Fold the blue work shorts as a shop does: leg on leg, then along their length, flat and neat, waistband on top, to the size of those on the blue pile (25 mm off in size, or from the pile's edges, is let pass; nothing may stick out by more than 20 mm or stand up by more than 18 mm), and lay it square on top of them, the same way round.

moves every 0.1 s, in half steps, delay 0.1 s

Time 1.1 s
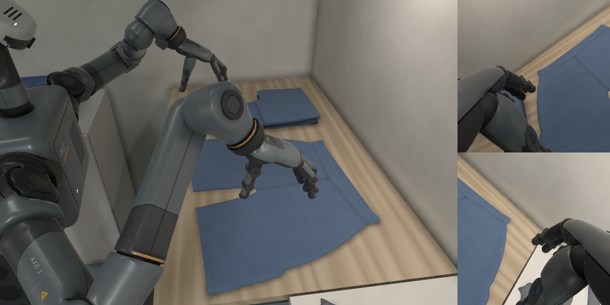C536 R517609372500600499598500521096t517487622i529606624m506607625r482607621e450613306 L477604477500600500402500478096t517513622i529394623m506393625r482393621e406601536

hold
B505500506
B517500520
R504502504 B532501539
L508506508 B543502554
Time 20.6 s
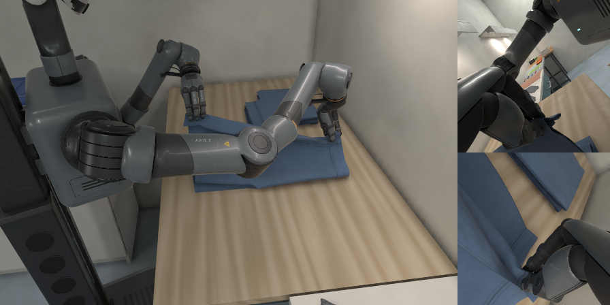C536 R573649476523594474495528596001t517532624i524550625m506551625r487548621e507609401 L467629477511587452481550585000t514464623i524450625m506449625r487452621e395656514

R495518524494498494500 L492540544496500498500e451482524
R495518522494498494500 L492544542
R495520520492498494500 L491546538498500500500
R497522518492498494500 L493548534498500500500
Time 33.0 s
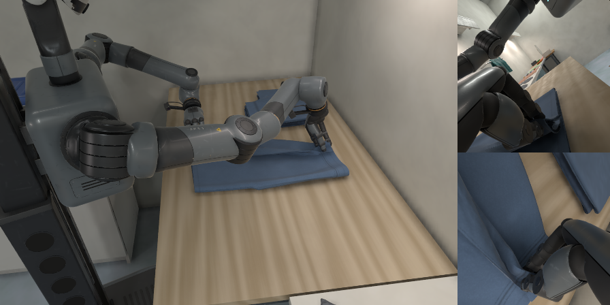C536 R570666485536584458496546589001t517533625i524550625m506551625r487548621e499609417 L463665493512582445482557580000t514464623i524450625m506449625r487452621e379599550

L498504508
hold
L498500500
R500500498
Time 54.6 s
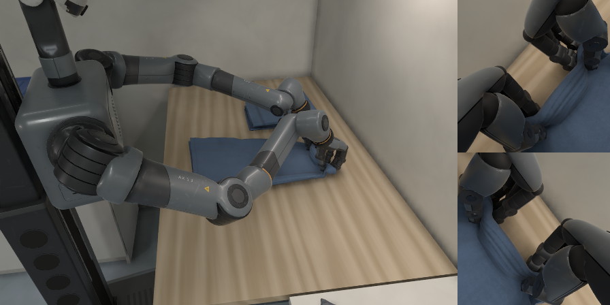C536 R571671466497600498586503550004t516531624i524551625m506551625r487548622e493631387 L565672492497600500402497517003t516469624i524449625m506450626r487452621e457609520

R486462495500502500500i498482492 L488458500500498500500
R476450493500502498500t504532488 L478446497500498498500
R470446491502502496500m500488494 L468444497500498496500i499518492
R466448489502500496500 L462446495500500496500
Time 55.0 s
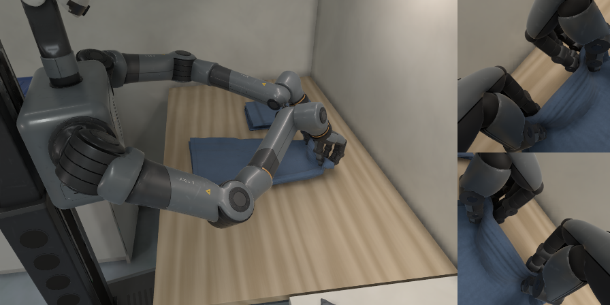C536 R568664465497600499587503549003t516530624i524550625m506551626r487548622e493632384 L563665491497600500401497515003t516469624i524449625m506450626r487452621e455606524

R462450489502500496500 L460446493500500496500
R458450490502500496500 L458448494500500494500e467474537
R456452490502500496500 L454452496500500494500e461478537
R454454490502500496500 L452452496500500496500e461482533
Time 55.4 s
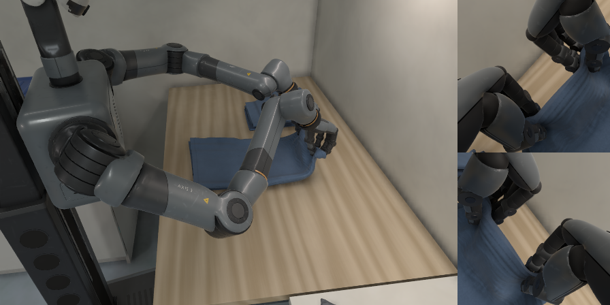C536 R560652463501600501587499549003t516531624i524550625m506551626r487548622e492634379 L554653490501600500401501515003t516469624i524449625m506450626r487452621e448602533

R454456490502500496500 L452454494500500496500e465480529
R454454490502500496500 L452454494500500496500
R454454490502500498500 L452454494498500496500
R454456490502500498500 L452454494498500496500
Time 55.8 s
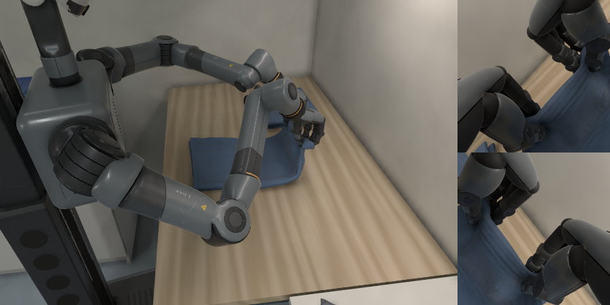C536 R550642462505600503587494549003t516531624i524550625m506551626r487548622e491636376 L544643488505600500401505515003t516469624i524449625m506450626r487452621e439598539

R454456490502500496500 L452454494500500496500
R454454492502500496500 L452452496500500496500
R454454492502500496500e504494496 L452452496500500496500
R454454490 L450454494500500496500
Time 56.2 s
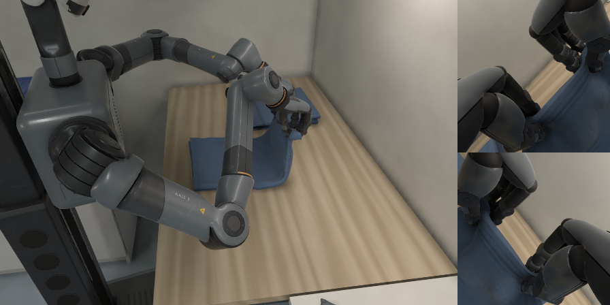C536 R539632460508600505587491548003t516531624i524550625m506551626r487548622e490637375 L534633486509600498402509515003t516469624i524448625m506450626r487452621e431594544

R452456490502498498500 L450456494500500496500
R450458490502498496500 L450456494500500496500
R450462490502500494500 L448460494500500494500
R454468490502500496500 L452468494500500494500
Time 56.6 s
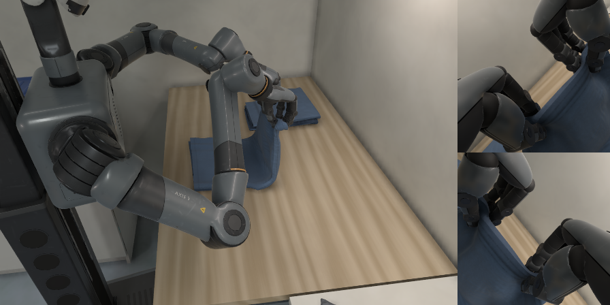C536 R529623458511599507586487549003t516531624i524550625m506551626r487548622e491636375 L523624484513599498402513515003t516469624i524448625m506450626r487452621e423589547

R460476491502500498500 L458476496500500496500
R468484493502500498500 L466484497498500498500
R478490495500500498500 L476488497500500498500
R488494494500500498500 L488492498500500498500
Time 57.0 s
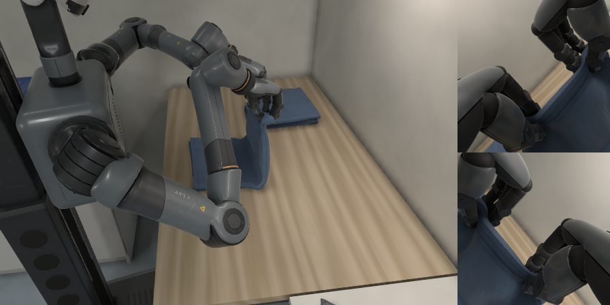C536 R520617456514599509586483548003t516531624i524550625m506551626r487548622e490637376 L514619483516599497403517515003t516468624i524448625m506450626r487452621e415585549

hold
hold
R502500500 L500500502
hold
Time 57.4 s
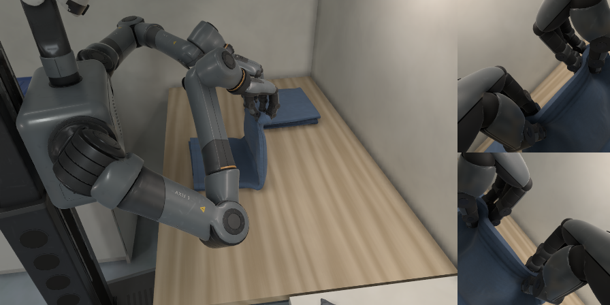C536 R518617456515598509586482548003t516531624i524550625m506551626r487548622e490637376 L512618482517598497403517515003t516468624i524448625m506450626r487452621e414585550

hold
R502500502 L500498504
R506500502 L504498504 B498500501
R508500502 L508498504 B496500501
R510498502 L508498504 B495500502
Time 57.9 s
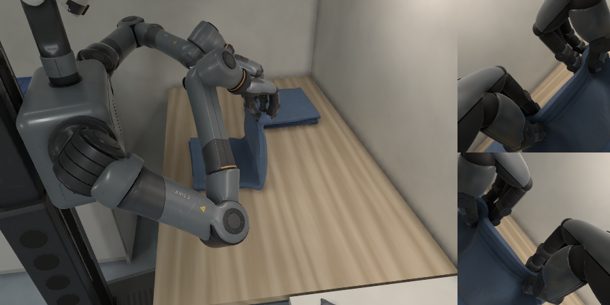C536 R518617456515598509586483548003t516531624i524550625m506551626r487548622e490637376 L513618482517599497403517515003t516468624i524448625m506450626r487452621e414585550

R512498502 L510498506 B494500502
R516500503 L516498505 B493500503
R518500503 L518498505 B491500503
R522498503 L520496505 B490500503
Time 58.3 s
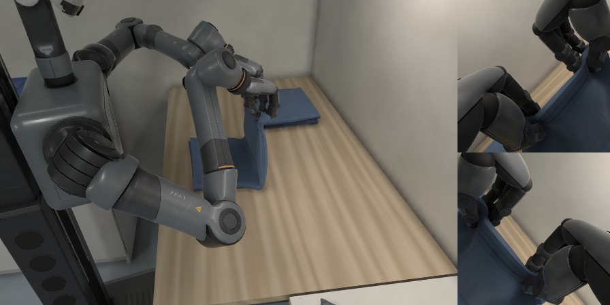C536 R518617456515598509586483548003t516531624i524550625m506551626r487548622e488636375 L512618483517599497403517514003t516468624i524448625m506450626r487452621e413586548

R522498501 L522496505500502498500e514496495 B489500503
R524500501 L524498505 B488500503
R528502503500502500500 L526498507 B487500503
R530500505 L528496507502500500500 B487500503
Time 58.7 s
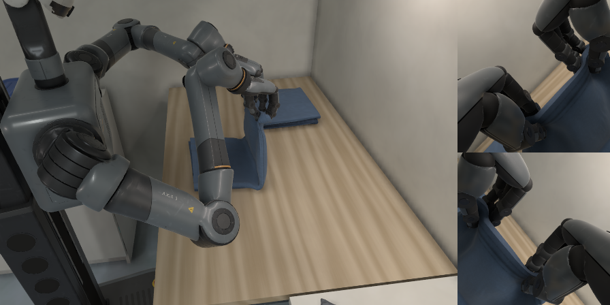C536 R518617456515599509586483549003t516531624i524550625m506551626r487548622e485635374 L512618483517598497403518515003t516468624i524448625m506450626r487452621e410586546

R530498505 L530498507502502500500 B486500504
R532500503 L532500507 B485500504
R532500503500502498500 L532498507 B484500504
R534500503 L532496507 B484500504
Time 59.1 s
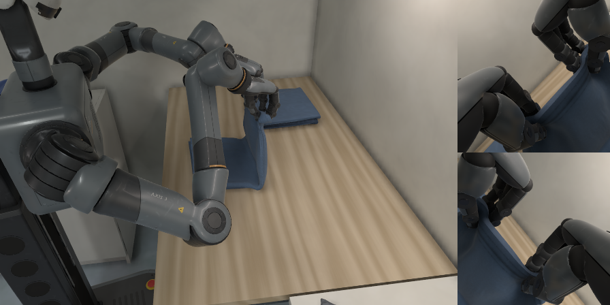C536 R518617457515599509586483549003t516531624i524550625m506551626r487548622e480634374 L512618483517599498403517515003t516468624i524448625m506450626r487452621e408588543

R534500503 L534496507500502500500 B484500504
R536500505500502500500 L536498507 B484500504
R538500505 L536498507 B484500504
R536500503 L536498507500502498500 B484500504
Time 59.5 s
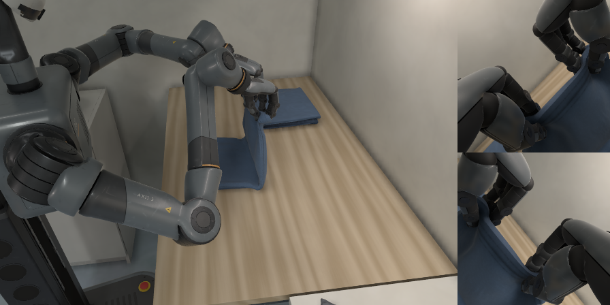C536 R518617457515598509586483548003t516531624i524550625m506551626r487548622e475632373 L512618483517599497403517515003t516468624i524448625m506450626r487452621e406589539

R534500503 L534498507 B483500504
R534498503500502500500 L534496507 B484500503
R532498501 L532496505 B484500503
R532500503 L534498505500502500500 B485500503
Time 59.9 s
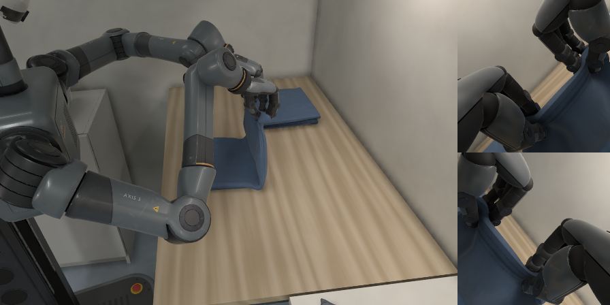C536 R518617457515599509586483548003t516531624i524550625m506551626r487548622e470630373 L512618483517599497403517514003t516468624i524448625m506450626r487452621e403590534

R532502503 L532498507 B486500504
R530500503500502498500 L530496507 B486500504
R528500503 L526496505 B487500503
R526500501 L524496503502502498500 B488500502
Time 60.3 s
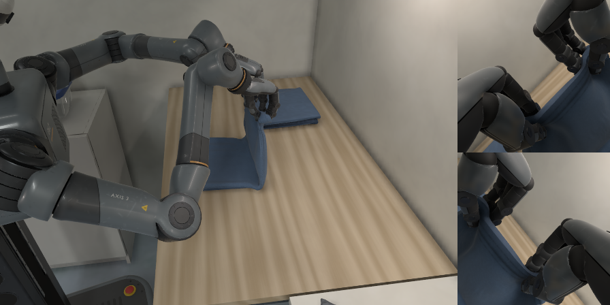C536 R518617457515598509586483549003t516531624i524550625m506551626r487548622e466628373 L512618483517599497402517514003t516468624i524448625m506450626r487452621e401590530

R526500499500500500500 L524498503 B489500502
R524500499500502500500 L524500503500502500500 B490500502
R520500501e508488498 L520498503 B492500502
R516500501 L516496503e512490494 B493500502
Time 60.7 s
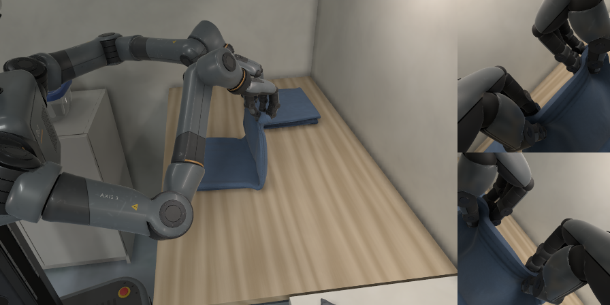C536 R518617456515598508586483548003t516531624i524550625m506551626r487548622e462626372 L512618483517599497403517515003t516468624i524448625m506450626r487452621e400591526

R514500499 L514496503 B494500501
R512498498 L510496502 B495500501
R510498498 L508498500 B496500500
R508500498500502500500 L506498500
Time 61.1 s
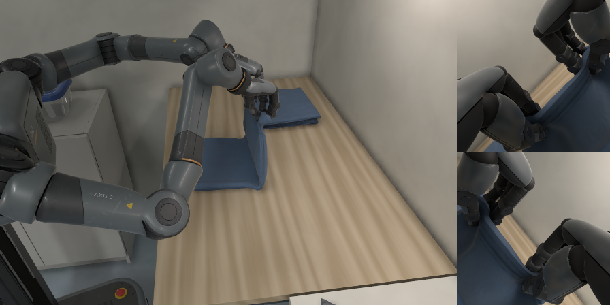C536 R518617456515598509586483548003t516531624i524550625m506551626r487548622e461624371 L512618483517599497403517515003t516468624i524448625m506450626r487452621e399590523

hold
hold
hold
hold
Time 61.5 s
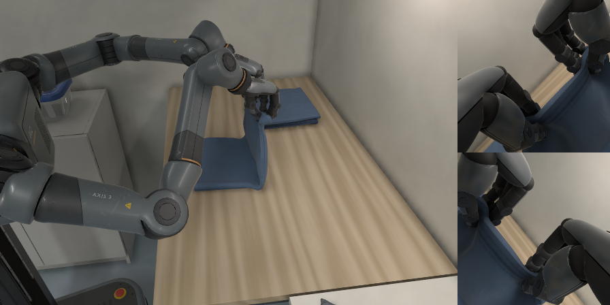C536 R519617456515598508586483548003t516531624i524550625m506551626r487548622e460624371 L513618482517599497403517515003t516468624i524448625m506450626r487452621e399590523

hold
R492500498 L492500498
R482502497502500498500 L482502497500500498500
R472506495502498496500 L472506495500500496500
